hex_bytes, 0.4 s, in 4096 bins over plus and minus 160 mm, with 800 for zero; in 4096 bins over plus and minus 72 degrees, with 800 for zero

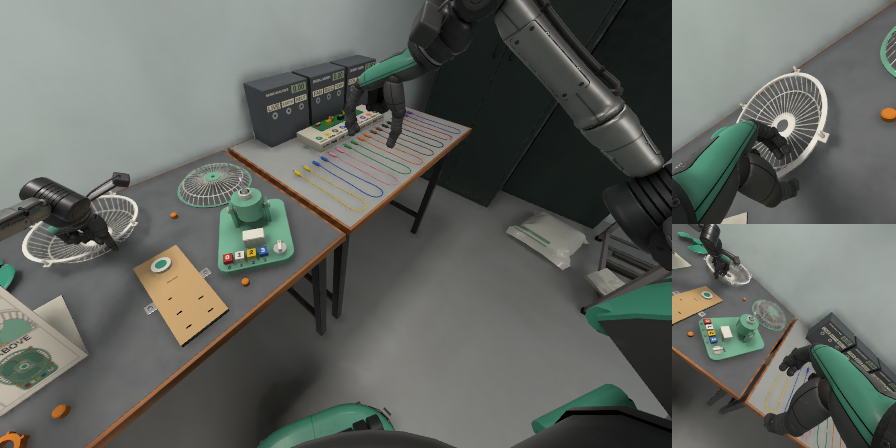R 71 202 422, 0 100 1, -80 0 60, 62, tips 15 8 125, 24 85 126, 7 86 126, -10 40 66, -21 39 59. L -554 481 381, 0 100 -1, 86 -1 -50, 35, tips 15 -22 124, 23 -72 125, 6 -72 125, -10 -40 66, -22 -39 59. Base. Camera 530, 2 72 69, 100 -3 0

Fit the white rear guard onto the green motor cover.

8008008008008008005A08008008008008008008008008008008008008008008007F77B28CD800800800A4F800800800800800800800800800800800800800800800800800800
